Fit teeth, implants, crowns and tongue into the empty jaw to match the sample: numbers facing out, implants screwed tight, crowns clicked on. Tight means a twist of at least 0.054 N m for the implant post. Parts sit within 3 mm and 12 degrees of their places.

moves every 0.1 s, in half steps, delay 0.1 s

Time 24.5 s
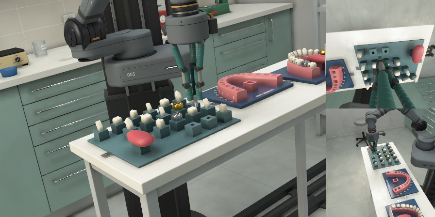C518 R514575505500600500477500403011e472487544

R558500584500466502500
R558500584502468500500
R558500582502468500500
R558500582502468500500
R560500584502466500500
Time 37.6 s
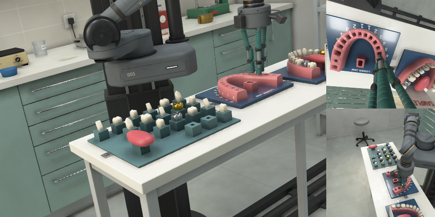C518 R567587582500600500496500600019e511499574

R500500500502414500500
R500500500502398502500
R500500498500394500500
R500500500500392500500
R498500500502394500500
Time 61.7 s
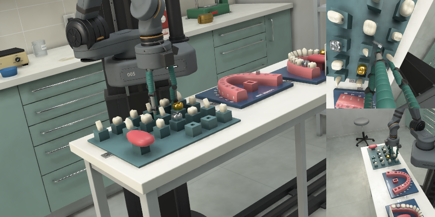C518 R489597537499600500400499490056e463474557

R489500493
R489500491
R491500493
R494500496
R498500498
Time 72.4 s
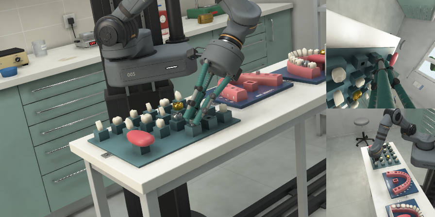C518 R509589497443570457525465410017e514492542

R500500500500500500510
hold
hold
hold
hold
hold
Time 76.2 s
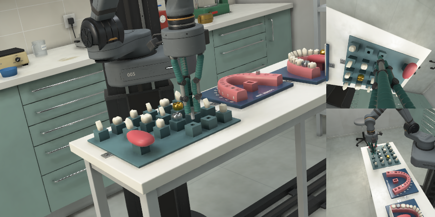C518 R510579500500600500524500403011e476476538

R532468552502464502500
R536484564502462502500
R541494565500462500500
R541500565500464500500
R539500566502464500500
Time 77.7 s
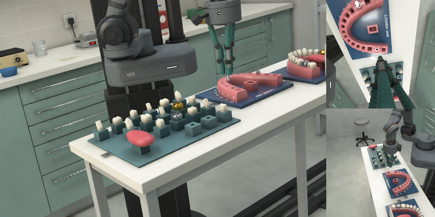C518 R541576552499600499596501472011e491472558

R511516521502486498500
R502516506e502510502
R498510500
R500506500
hold
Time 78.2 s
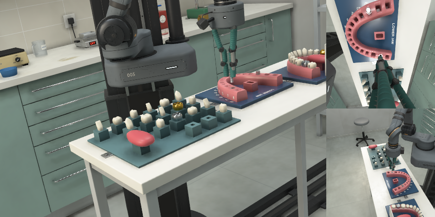C518 R543579555500600500598500478011e493474559

hold
R498500498
hold
hold
hold
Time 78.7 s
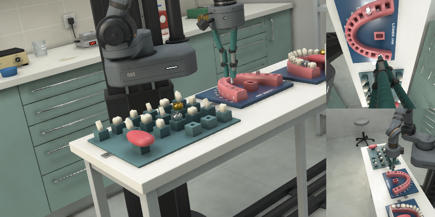C518 R543579554500600500598500478011e493474559

R500512500
R500522498
R502524498
R502518498
R500516500
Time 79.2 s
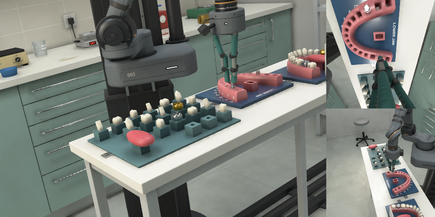C518 R543584554500600500598500478011e495475558

R500514500
R500510500
hold
hold
hold
R500500498500542500500
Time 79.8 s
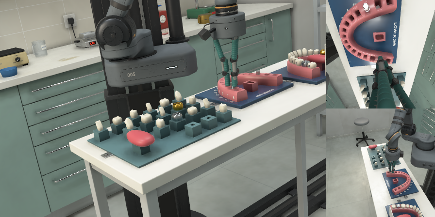C518 R543586554500600500598500478011e497476558

R500500498498584500500
R498500500498600500500
R498500500500600500500
R500500498500600500500
R500500498498600500500
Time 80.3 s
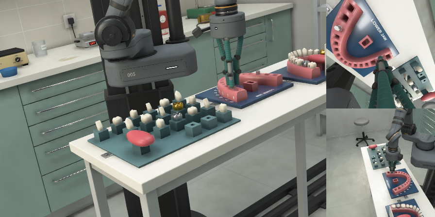C518 R543586554500600500561500421011e496476558

R498500498498602500500
R498500498500602500500e494508500
R498500498500600500500
R498500498498600500500
R500500498498600500500
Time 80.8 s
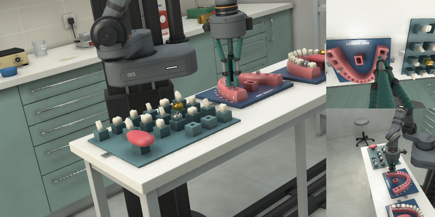C518 R543586554500600500462500408011e496478559

R498500498500600500500
R498500500500600500500
R498500500498602500500
R498500498498602500500
R498502498498600500500e494510504
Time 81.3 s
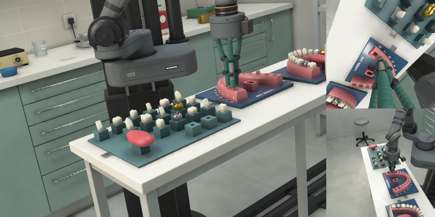C518 R543586554500600500403500477011e495479559

R498502500498600500500
R498500500498600500500
R498500498500600500500
R498500498500600500500
R498500498498600500500
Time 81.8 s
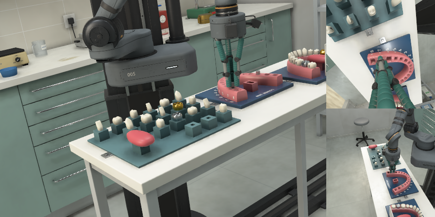C518 R543586554500600500419500559011e494480560

R498500498498602500500
R498500498498602500500
R498500498500592502500
R498500498500558502500
hold
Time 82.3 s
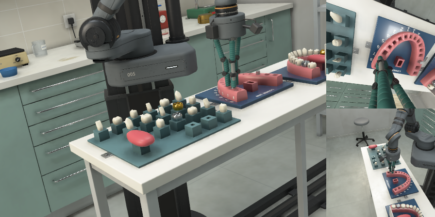C518 R543587554500600501504499600011e493482560

R498500498498504500500
hold
hold
R498500498500498500508
hold
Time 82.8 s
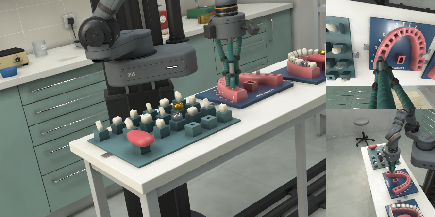C518 R543587554500600500509500600011e493482560

hold
hold
R502498502500492500500
R502498502500454500500
R500500500500414500500
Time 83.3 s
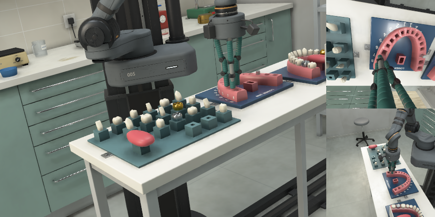C518 R543586554500600500506500600019e493482560

R500500500502398500500
R500500500502396502500e504500498
R500500500500394502500
R500500500500392500500
R500500500502392500500
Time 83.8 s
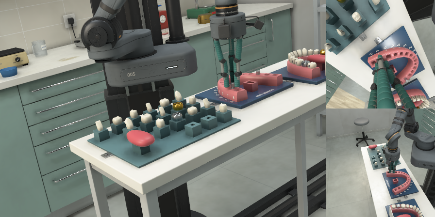C518 R543586554499600500425499566019e494481560

R500500500502394500500
R500500500502394500500
R500500500502396500500
R500500500502394500500
R500500500500394500500
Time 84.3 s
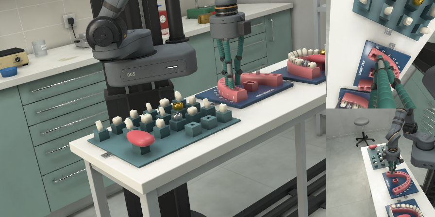C518 R543586554500600500404500471019e495479559

R500500500500394500500
R500500500502396500500
R500500500502394502500
R500500498500394502500
R500500500500394500500
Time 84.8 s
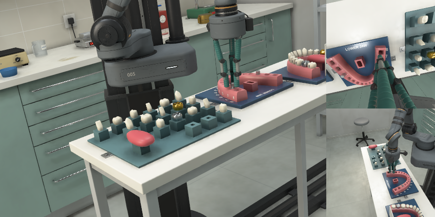C518 R543586554500600500473500404019e496477558

R500500500502394500500
R498500500502394500500e498504500
R500500500500394500500
R500500500500394500500
R502500500502394502500
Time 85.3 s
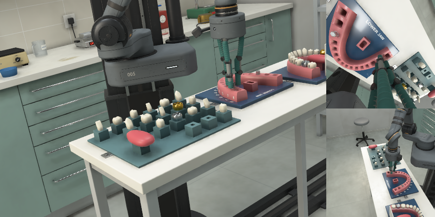C518 R543586554500600500567500426019e496477558

R500500500502394502500
R498500500502392500500
R500500500500394500500
R500500500500402500500
R500500500500438500500
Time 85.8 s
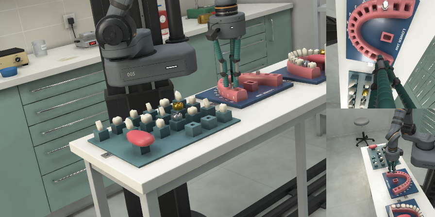C518 R543586554499600500597501526019e498475558

R500500500
R500500500500498500500
R500500500500500500490
hold
hold
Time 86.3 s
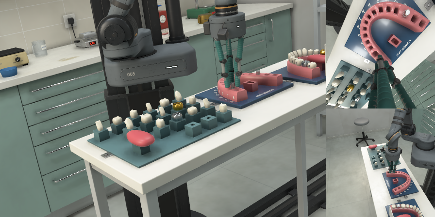C518 R543586554500600500590500544017e498475558

hold
hold
hold
R498500498500500500497
hold
hold
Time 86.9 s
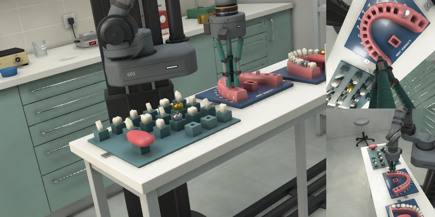C518 R543586554500600500590500544011e497475558

hold
hold
R498500498500546500500
R498500498500590500500
R498500498498606500500
R498500498498608502500
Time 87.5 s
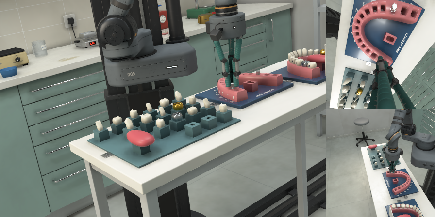C518 R543586554500600500599500512011e497475558

R498500498498608502500
R498500498498608500500e494510502
R498500498498608500500
R498500498500608500500
R498500498500608500500
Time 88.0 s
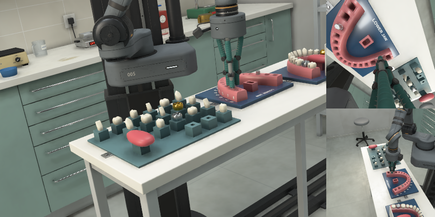C518 R543586554500600500563500423011e497477558

R498500498498606500500
R498500498498606500500
R498500498498608500500
R498500498498608500500
R498500498498608500500
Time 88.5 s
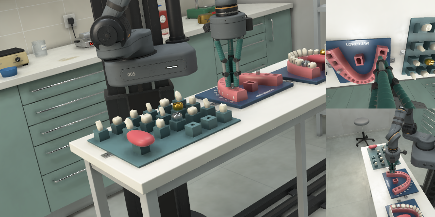C518 R543587554500600500469500405011e496478559

R498500498498606500500
R498500498498608500500
R498500498498608500500
R498500498498608500500
R498500498498608500500e494512504
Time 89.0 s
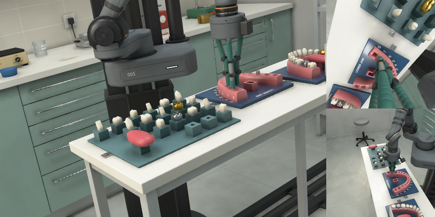C518 R543587554500600500401500486011e495479559

R498500498498606500500
R498500498498608500500
R498500498498608500500
R498500498498608500500
R498500498498608500500
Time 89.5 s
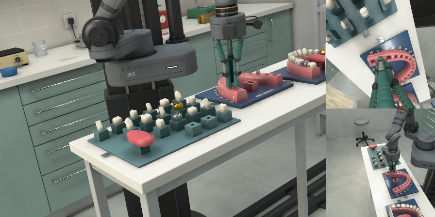C518 R543587554500600500428500569011e494481560

R498500498498608500500
R498502498498600502500
R498500498498562502500
R498500498500522500500
R498500498500504500500
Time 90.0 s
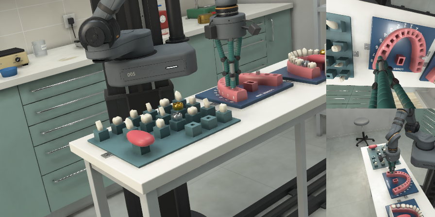C518 R543587554500600500506500600011e493482560

hold
R498500498498500500508
hold
R500500500
hold
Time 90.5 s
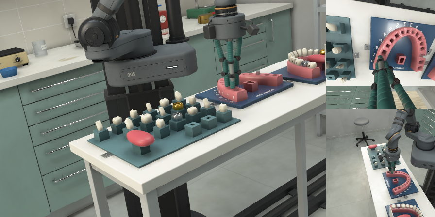C518 R543587554500600500508500600019e493482560

R502500502500492502500
R500500500502456502500
R500500500502416500500
R500500500502396500500
R500500500502394500500
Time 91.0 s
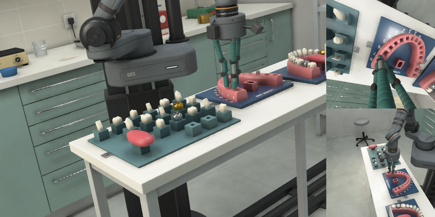C518 R543587554499600500475500597019e494481560

R500500500502394500500
R500500500500394500500
R500500500500394500500e500500502
R500500500502394500500
R498500500502394500500
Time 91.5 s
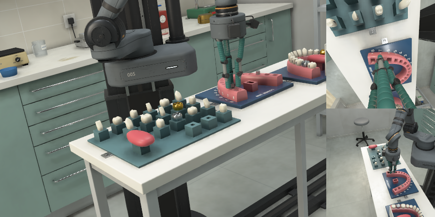C518 R543587554499600500402500521019e495480559

R500500498502394500500
R500500500502394500500
R500500500502394500500
R500500500500394500500
R500500500500394500500
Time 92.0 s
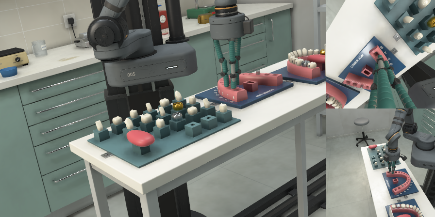C518 R543587554500600500423500436019e495478559

R500500500502396502500
R500500500502394502500
R500500500500394500500
R500500500500394500500
R500500500502392500500
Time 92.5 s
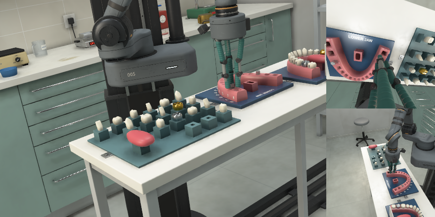C518 R543587554500600500512500401019e497477558

R500500500502394500500
R500500500500394500500
R500500500500394500500
R500500500500394502500e500504502
R500500500502394502500
